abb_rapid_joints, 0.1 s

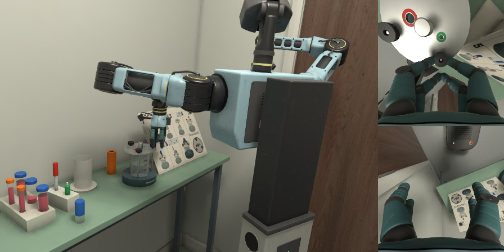R joints -2 125 24 115 -49 92 124, 366 -302 410, 0 0 -100, 0 100 0, 112, tips 19 -66 131, 19 66 131, -19 66 131, -19 -66 131. L joints 98 50 -109 114 -90 76 29, 427 175 162, 0 0 -100, 82 -57 0, 18, tips 18 17 129, 19 -17 130, -19 -3 131, -19 5 130. Torso joints 770. Base. Camera -627 680 546, 82 -51 -24, -51 -86 8
T_ROB_R: MoveAbsJ [-1.6,125.0,23.9,115.3,-49.4,91.8,124.2], vmax, fine, tool0;
T_ROB_R: g_MoveTo 111.7;
T_ROB_R: Set_thumb [18.6,-65.8,131.2];
T_ROB_R: Set_index [18.6,65.7,131.2];
T_ROB_R: Set_middle [-18.6,65.7,131.2];
T_ROB_R: Set_ring [-18.6,-65.7,131.2];
T_ROB_L: MoveAbsJ [97.8,49.6,-108.7,113.8,-90.4,76.3,28.9], vmax, fine, tool0;
T_ROB_L: g_MoveTo 17.7;
T_ROB_L: Set_thumb [17.8,16.6,128.8];
T_ROB_L: Set_index [18.6,-17.3,130.1];
T_ROB_L: Set_middle [-18.6,-3.4,130.5];
T_ROB_L: Set_ring [-18.6,5.4,130.3];
Set_torso [769.7];
Set_base [0.0,0.0,0.0];

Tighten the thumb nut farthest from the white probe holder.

T_ROB_R: MoveAbsJ [-1.6,125.1,24.0,115.4,-49.4,91.7,124.3], vmax, fine, tool0;
T_ROB_L: MoveAbsJ [97.8,50.6,-108.6,114.8,-91.0,76.2,22.3], vmax, fine, tool0;
T_ROB_L: g_MoveTo 2.6;
T_ROB_L: Set_thumb [18.9,-16.1,109.0];
T_ROB_L: Set_index [18.6,29.9,90.3];
T_ROB_L: Set_middle [-18.6,41.1,81.7];
T_ROB_L: Set_ring [-18.6,-39.2,83.0];
Set_base [-0.1,0.2,0.0];
